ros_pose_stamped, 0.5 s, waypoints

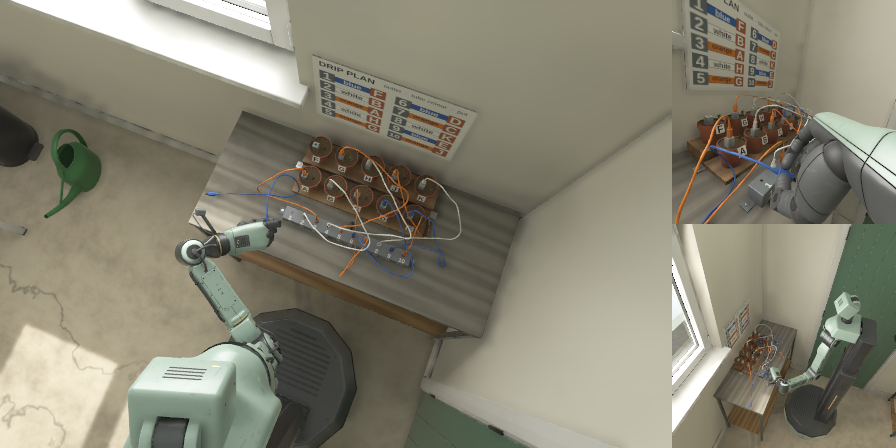R 470 180 114, 59 -11 -80, 27 -91 32, 1, tips 22 42 129, 25 69 130, 8 54 76, -13 52 67. Base. Camera 212 -150 1519, 23 10 -97, 38 -93 0
pose: {position: {x: 0.4703, y: 0.1802, z: 0.1138}, orientation: {x: 0.932, y: 0.182, z: 0.293, w: 0.115}}
gripper: {position: 0.0007}
thumb: {thumb_x: 0.0224, thumb_y: 0.0417, thumb_z: 0.1291}
index: {index_x: 0.0246, index_y: 0.0686, index_z: 0.1305}
middle: {middle_x: 0.0079, middle_y: 0.0545, middle_z: 0.0756}
ring: {ring_x: -0.0133, ring_y: 0.0520, ring_z: 0.0674}
base: {forward: 0.0000, left: 0.0000, turn_left: 0.000}

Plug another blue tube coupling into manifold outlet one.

pose: {position: {x: 0.4607, y: 0.1771, z: 0.1096}, orientation: {x: 0.919, y: 0.324, z: 0.178, w: 0.138}}
gripper: {position: 0.0001}
thumb: {thumb_x: 0.0224, thumb_y: 0.0466, thumb_z: 0.1266}
index: {index_x: 0.0256, index_y: 0.0630, index_z: 0.1280}
middle: {middle_x: 0.0080, middle_y: 0.0541, middle_z: 0.0754}
ring: {ring_x: -0.0133, ring_y: 0.0521, ring_z: 0.0674}
